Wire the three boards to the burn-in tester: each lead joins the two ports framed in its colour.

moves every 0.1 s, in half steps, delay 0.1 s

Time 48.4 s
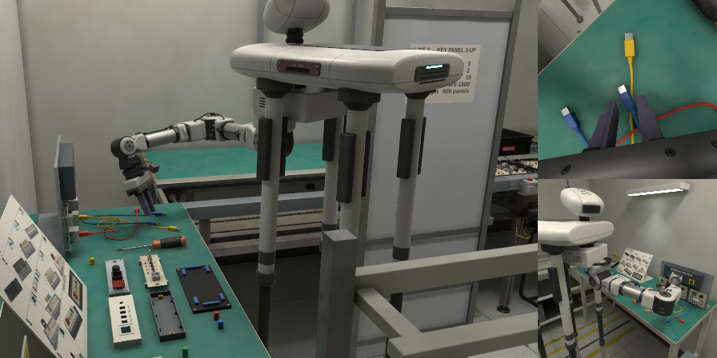C516 R409654675534594496489500401025e454592739

R502540501499470507500e497510497
R500534503502484504500e498512499
R500526500
R500516500
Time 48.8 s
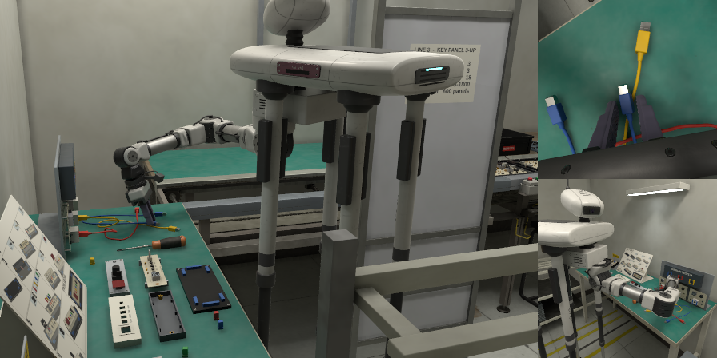C516 R409662675531595501503500400025e454594738

R500508500
hold
R500500500
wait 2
R497496500
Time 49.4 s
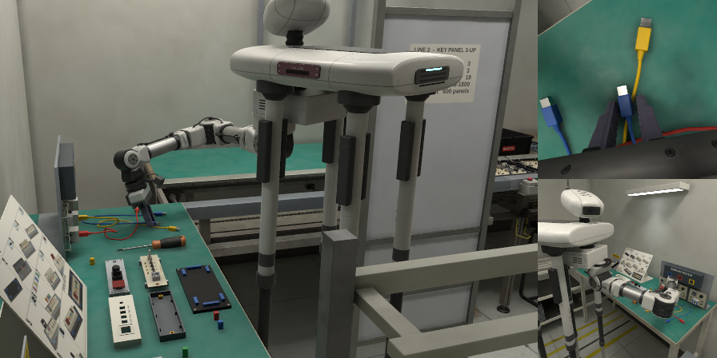C516 R409663675531595501503500400025e454595738

R496494502500500500475
hold
hold
hold
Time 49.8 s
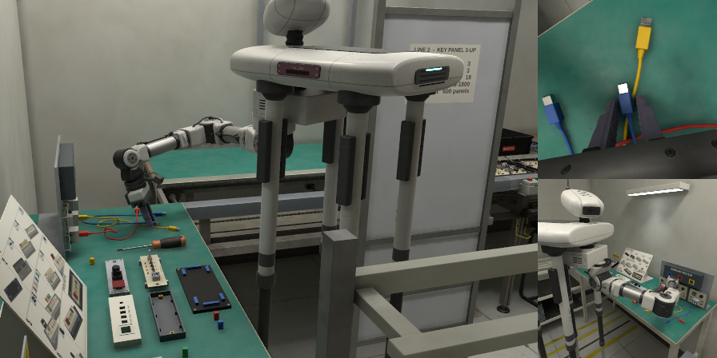C516 R408662675531595501503500400018e453594738

hold
hold
R500498500
R500490500
R500478500
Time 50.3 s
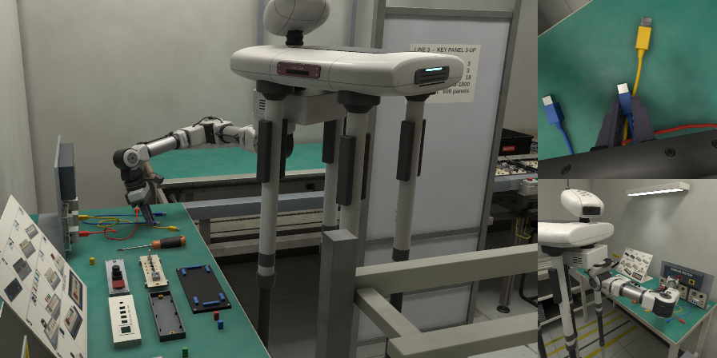C516 R408662675531595501503500400014e453594738

R499462502500502500500
R496450502498508499500
R489454507498526499500e508478506
R481466511500542497500e511480509
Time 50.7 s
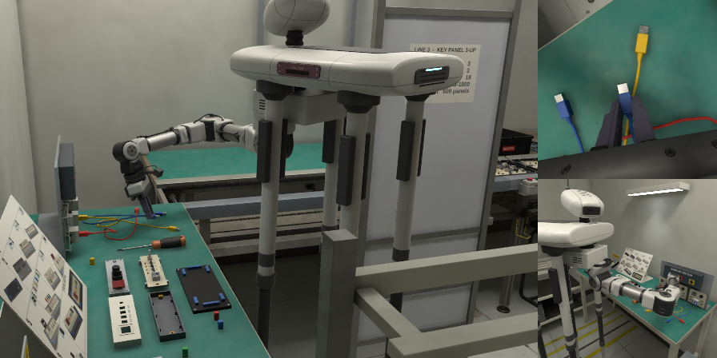C516 R408653675531595499498500400014e454590739

R473478514500558497500
R466486516500568497500
R465490518500574497500e517500511
R463492517498574499500e518498512
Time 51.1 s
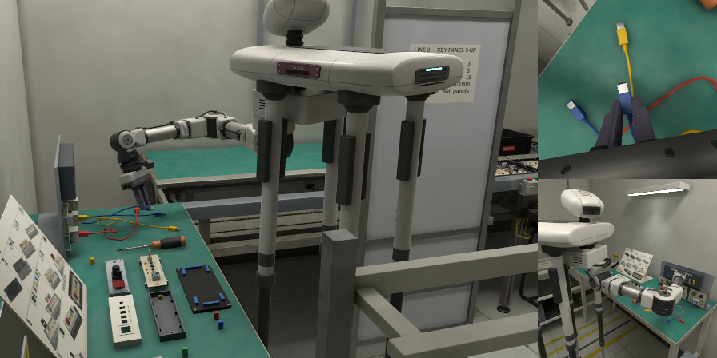C516 R402649678529594485456500410014e457590741

R462492518498572499500e523500513
R461490520498574499500e523506513
R461490520498574499500e523496513
R461494520498574499500e523498513
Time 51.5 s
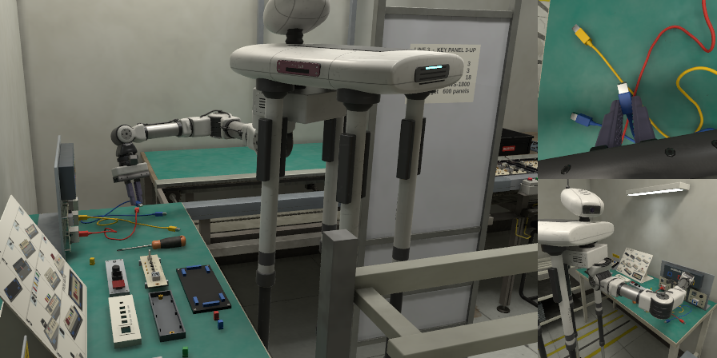C516 R394647682518594471416500446014e462590744

R458492520498574499500e520500511
R458494517497574500500e520496511
R456498513497572500500e518492509
R455500515497574500500e511492506
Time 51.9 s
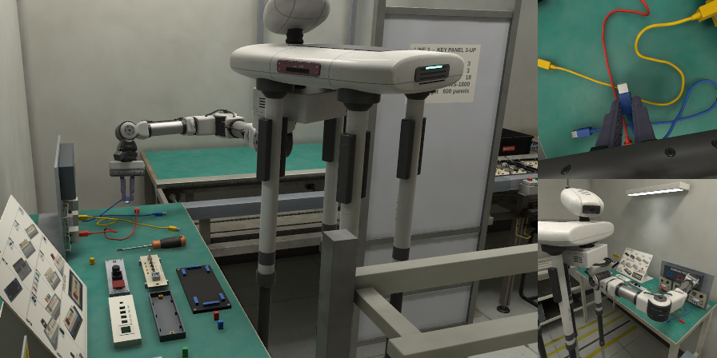C516 R385646686501593464400500498014e466589747

R452500515497574500500e511490506
R453502514497574500500
R452502515499574502500
R453502516499574502500
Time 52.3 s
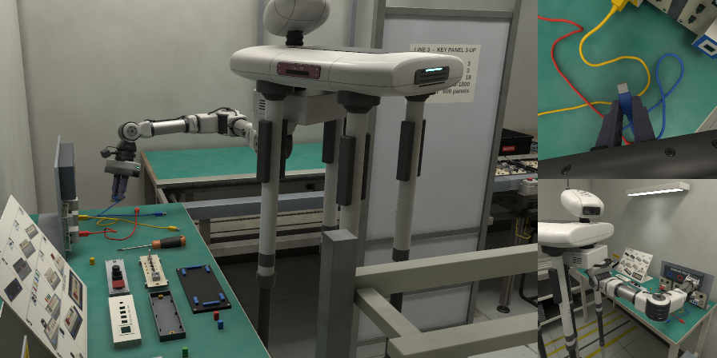C516 R375646689482593467413501549014e467587747

R455502518499574502500e491476495
R455502518499572502500e482472491
R452506518499562502500e477476487
R451510520499548502500
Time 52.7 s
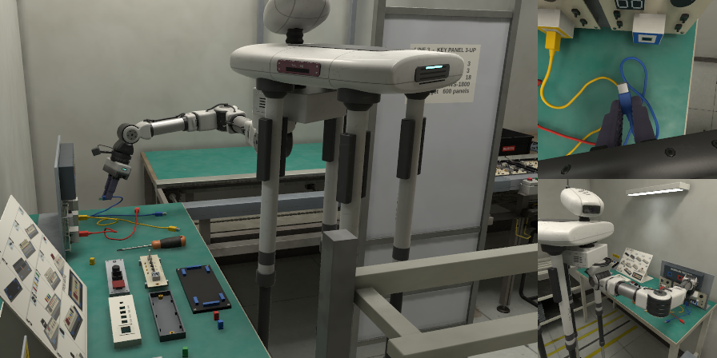C516 R365646692466592480449500586014e464582745

R451516520500530500500
R453516516502514501500
R464516510
R477510507
